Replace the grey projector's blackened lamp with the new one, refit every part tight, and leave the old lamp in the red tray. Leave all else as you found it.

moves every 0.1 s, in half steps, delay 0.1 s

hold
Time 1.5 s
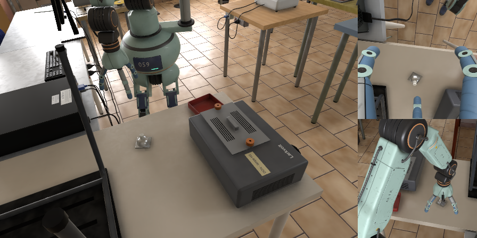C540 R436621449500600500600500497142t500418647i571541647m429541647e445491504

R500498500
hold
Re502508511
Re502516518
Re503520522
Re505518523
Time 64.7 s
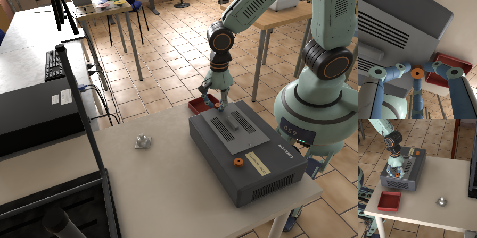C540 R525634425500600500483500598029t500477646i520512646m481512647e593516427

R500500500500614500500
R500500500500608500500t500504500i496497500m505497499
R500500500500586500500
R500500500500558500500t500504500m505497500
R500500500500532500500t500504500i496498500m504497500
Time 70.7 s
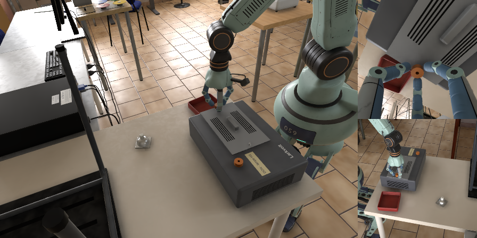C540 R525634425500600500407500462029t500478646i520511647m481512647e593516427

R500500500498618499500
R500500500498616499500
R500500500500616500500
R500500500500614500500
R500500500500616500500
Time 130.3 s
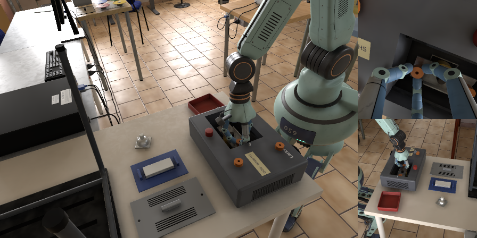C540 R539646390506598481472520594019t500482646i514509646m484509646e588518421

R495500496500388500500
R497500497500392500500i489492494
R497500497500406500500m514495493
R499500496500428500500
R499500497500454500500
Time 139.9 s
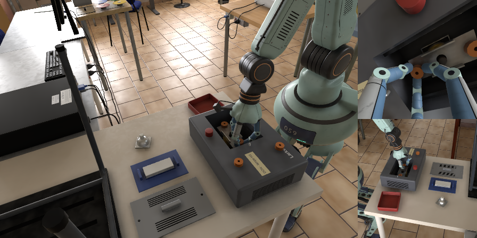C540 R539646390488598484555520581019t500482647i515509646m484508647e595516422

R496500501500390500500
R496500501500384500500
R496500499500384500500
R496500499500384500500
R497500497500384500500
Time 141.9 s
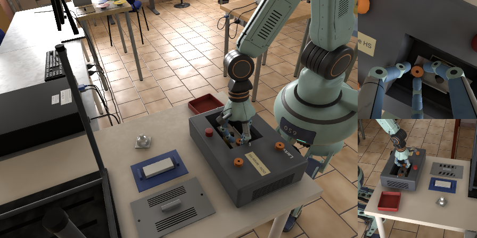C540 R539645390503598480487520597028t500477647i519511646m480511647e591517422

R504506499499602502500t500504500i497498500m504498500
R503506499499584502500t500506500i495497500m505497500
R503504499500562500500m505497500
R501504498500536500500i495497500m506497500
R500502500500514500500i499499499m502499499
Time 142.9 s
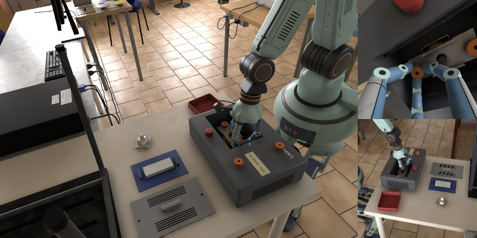C540 R539646390487598484557520579019t500482647i515509646m484508647e595516422

R497498501501392498500m516494492
R496500501500384500500i488491493
R496500499500382500500
R496498499500384500500
R496500499500384500500
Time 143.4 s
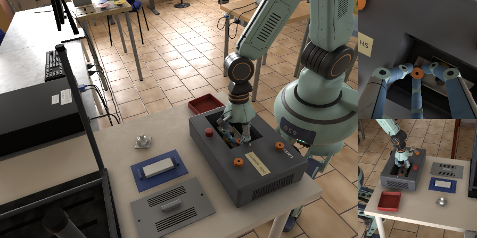C540 R539646390507598482464520591019t500482647i514509646m484508647e588519420

R497500497498390499500
R497500497500398500500
R497500497500416500500
R499500497500438500500
R499500497500466500500i488491493m516495492
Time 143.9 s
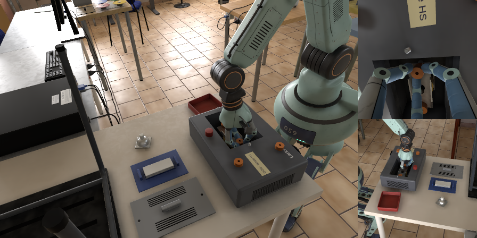C540 R539646390520598496404521521019t500482647i514509646m484507647e582522416

R498500499500488500500
hold
hold
R498500499500508500500t500507497i492495496m510497496
R498500499500518500500t500501499i499499499m502499499
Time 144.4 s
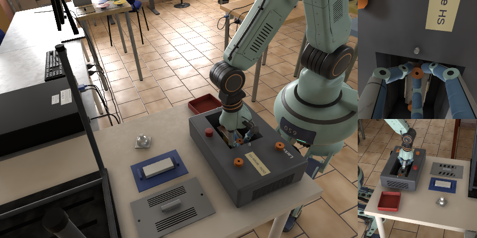C540 R539646390521598500402521506019t500482647i515508646m485508647e581523415

R499498502500540500500t500498500i501501500m498501500
R499496502500566500500t500497500i503502500m497502500
R501494503500592500500t500496500i503503500m496502500
R503492503499608502500
R505492504499614502500
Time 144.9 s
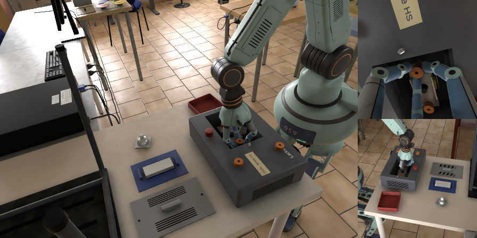C540 R538646390518598490417521551025t500479647i518509646m482510647e583521418

R503496503500614500500
R504500501500618500500i501501500
R504502501500618500500
R504504499500612500500t500501499
R504506499500606500500t500506499i496498500m505498499
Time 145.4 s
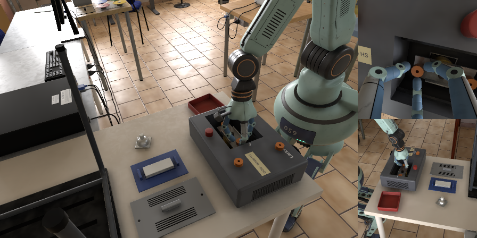C540 R539645390498598480508520598030t500476647i520511646m480511647e593517422

R503506499500584500500m505498500
R501504498499560502500t500505500m505498500
R501504498500534500500t500499500i496498500m502499500
R500502500i496498500m500500499
R499500502500496500500t500503499i498499499m504498498
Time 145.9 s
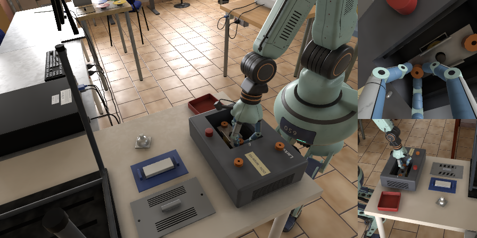C540 R539646390485598486569520570022t500481647i516509647m484510647e596516422

R500500500500484500500t500508497i494496496m509495496
R498500499500456500500i493496496
R497500501500426500500t500508497i491495495m510494495
R497500503500404500500t500508497i490493495m511494495
R496500501500390500500t500509496i489492494m513494494
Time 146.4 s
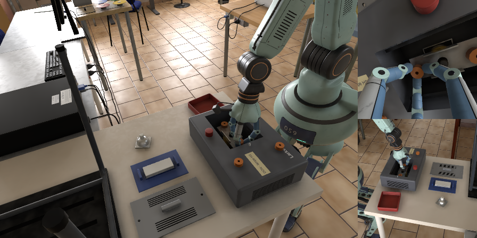C540 R539646390491598482544520588020t500482646i515510646m484508646e594516422

R496500499500386500500t500510496i489492494m515494493
R494500498500384500500t500511495i488491493
R494500498500384500500
R497500497500384500500
R497500497500390500500m515494492
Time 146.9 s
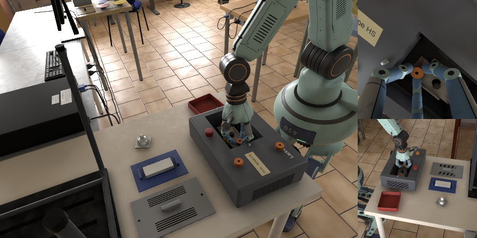C540 R539646390512598484443520580019t500482646i514509646m484508646e586520420

R497500497500396500500
R499500496500416500500
R499500496500442500500t500508496i491493495m512496494
R499500497t500503499i496497498m505498498
R498500499500504500500t500499500i501500500m499500500
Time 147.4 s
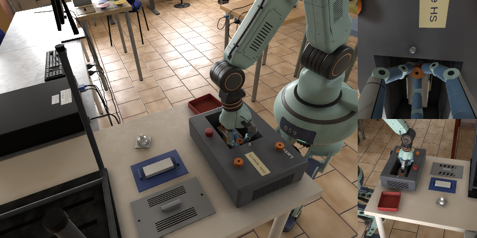C540 R538646390520598499403520510019t500482646i514509646m485508646e581523416

R500498500500536500500t500497500i503502500m498501500
R502498501500564500500t500497500i503502500m497502500
R501494503500590500500
R501492504500608500500
R503494503499614502500i502501500m499501500
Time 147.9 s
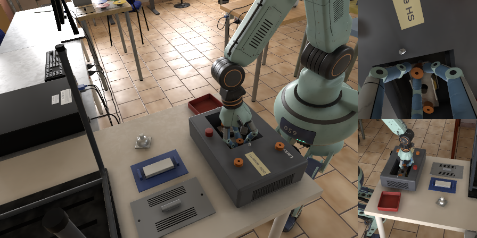C540 R538646389518598491416520550026t500478647i517511646m481510646e583521418

R506496502499616502500t500499500m499501500
R506498502500614500500
R504502501500616500500i501500501
R504504501500614500500
R504506499499606502500t500504500i498498500m503499500
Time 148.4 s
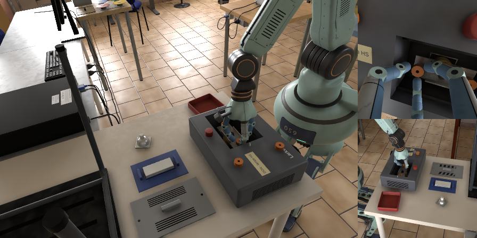C540 R539645390499598480506520598029t500477647i519512646m480511646e592517422

R503506499499588502500t500505500i496497500m504498500
R501504498498564499500t500505500i495497500m504498500
R501504498500536500500t500505500m504498500
R500502500500514500500t500500499i495497500m501500500
R500500500500498500500t500504498i496498498m504497498
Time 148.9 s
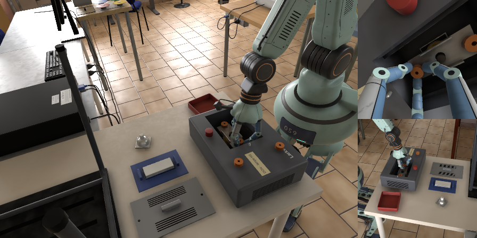C540 R539646390485598486568521570022t500481647i516509647m483510647e596516422

R500500500500486500500t500508496i491495495m509494495
R497500501500460500500t500510496i490494494m510494494
R497500501500430500500t500508497i491494495m509495496
R497500501500406500500
R496500501500392500500t500509496i491493495m511494495
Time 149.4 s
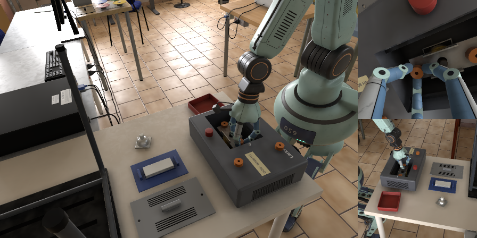C540 R539646390490598482545520587019t500482646i514509646m484509646e594516422

R496500499500384500500t500510495i490492494m512494494
R496500499500382500500t500511495i489491493m513493493
R496500499500384500500
R497500497500384500500
R497500497500390500500
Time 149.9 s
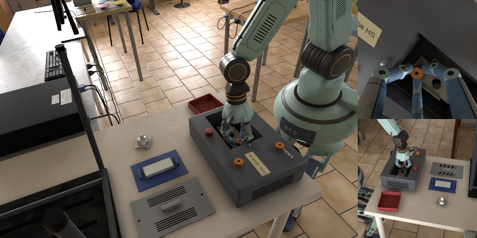C540 R538646390512598483445520581019t500482646i514509646m484509646e586520420

R499500497500398500500
R499500497500416500500
R499500497500438500500
R501500498500466500500
hold
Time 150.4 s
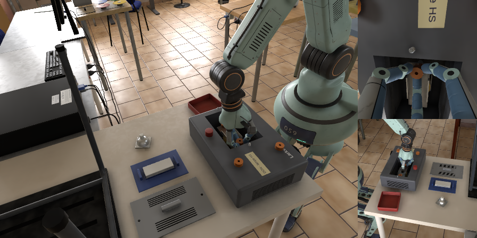C540 R538646390520598498403521511019t500482646i514509646m484508646e581523416

hold
R500500500500506500500t500509496i491492495m511494495
R500500500500516500500t500504498i496496498m505498498
R499498502500540500500t500499500i501500500m499500500
R501496503500568500500t500497500i502502500m497501500
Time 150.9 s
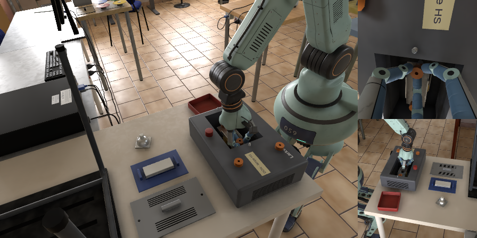C540 R538646390521598498403521511019t500482646i515509646m485509646e581523416

R501494503500592500500t500497500i503503500m496501500
R501492503500608500500
R503494503500614500500m499500500
R503496503499614502500t500499500i502501500m500501500
R504500501499614502500t500499500m500501500
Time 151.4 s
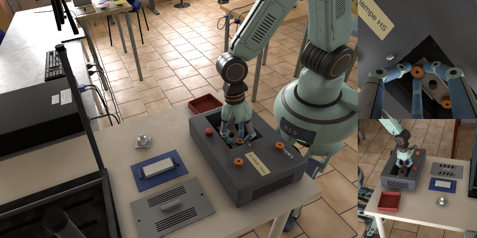C540 R538645390511598483447520582027t500478647i518511646m481510646e587519420

R506502502500616500500
R504504499500612500500m499501500
R503506499500604500500t500505500i497497500m503498500
R503506499500584500500
R503504499500562500500t500505500
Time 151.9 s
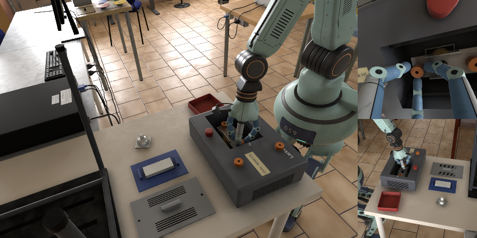C540 R539645390492598482537520591029t500477647i519512646m481511646e595516422

R503502499500536500500t500500499i496498500m504498500
Ri496498500m504498500
R499500502500496500500t500501499i499500500m499500500
R499500502500482500500t500506498i495498497m504497497
R498500499500456500500t500511497i491495495m509495495
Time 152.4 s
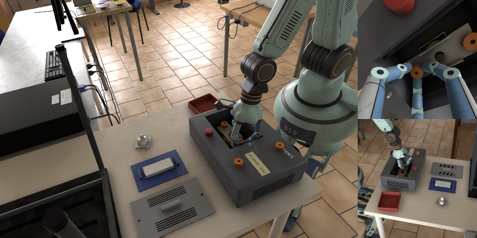C540 R539646390486598486568520570022t500480646i516509647m484509647e596516423

R497500501500428500500t500510497
R497500501500404500500t500508497
R497500501500390500500t500509496i491494495m511494495
R496500501500386500500t500510495i490493494m512493494
R496500499500384500500t500511495i488493494m513493493
